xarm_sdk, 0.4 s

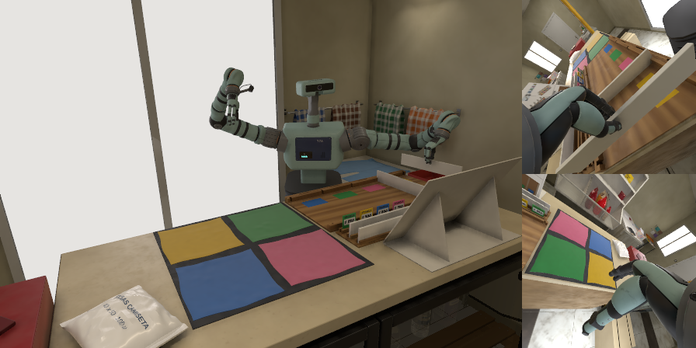R 441 -331 348, 0 0 -100, 100 0 0, 81, tips 13 -10 103, 18 89 104, 3 90 105. L 274 530 112, 1 0 -100, -64 77 -1, 4, tips 13 -29 105, 18 -45 106, 4 -46 106. Base. Camera 1919 14 589, -94 -15 -31, -15 99 -5
right.set_servo_cartesian([441.1, -331.3, 348.0, 180.0, -0.1, 90.0])
right.set_gripper_position(850)
right.move_thumb(12.6, -10.4, 103.3)
right.move_index(17.8, 89.0, 104.3)
right.move_middle(3.4, 89.6, 105.3)
left.set_servo_cartesian([273.6, 529.6, 112.1, -179.5, 0.3, -139.9])
left.set_gripper_position(43)
left.move_thumb(13.2, -28.8, 104.7)
left.move_index(18.3, -45.1, 106.1)
left.move_middle(3.5, -46.0, 105.8)
base.move(0.0, 0.0, 0.0)

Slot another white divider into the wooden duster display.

right.set_servo_cartesian([441.0, -331.6, 348.0, 179.9, -0.1, 90.0])
left.set_servo_cartesian([267.1, 530.2, 96.1, -179.6, 0.1, -143.2])
left.set_gripper_position(0)
left.move_thumb(14.5, -36.8, 102.6)
left.move_index(17.5, -39.1, 104.0)
left.move_middle(3.1, -43.1, 103.9)
base.move(0.1, -0.1, 0.0)
